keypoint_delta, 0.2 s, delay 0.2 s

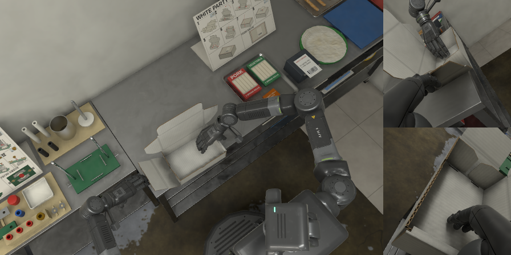R 26 1417 542, 9 99 6, -88 11 -46, 96, tips 15 -12 123, 22 105 124, 4 104 126, -13 107 121, -28 104 102. L -300 1365 305, 15 98 14, -73 21 -65, 96, tips 15 29 113, 21 -122 113, 4 -123 115, -12 -123 111, -29 -118 91. Base. Camera 2261, -5 91 40, 100 5 0

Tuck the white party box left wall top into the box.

R498506499506496501506501501t500500500i500500500m498508499r500500500l500500500 L508489510499499502504499496t500500500i500500500m500500499r500501500l500499499 B500500500
